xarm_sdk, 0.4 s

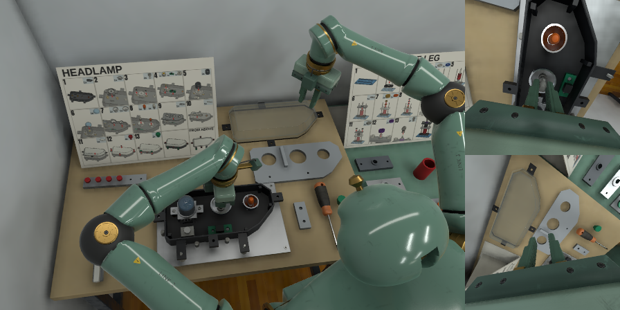R 628 -155 209, 1 0 -100, -86 -52 -1, 24. L 490 151 70, 0 1 -100, -97 24 0, 14. Base. Camera 89 314 902, 52 -24 -82, -37 -93 4
right.set_servo_cartesian([628.5, -154.8, 209.1, -179.5, -0.1, -58.9])
right.set_gripper_position(187)
left.set_servo_cartesian([489.8, 151.3, 70.3, -179.9, 0.8, -103.8])
left.set_gripper_position(111)
base.move(0.0, 0.0, 0.0)

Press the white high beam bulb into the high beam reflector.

right.set_servo_cartesian([628.5, -154.7, 209.4, -179.5, -0.1, -58.9])
left.set_servo_cartesian([489.0, 151.7, 53.9, -179.9, 0.8, -103.8])
left.set_gripper_position(0)
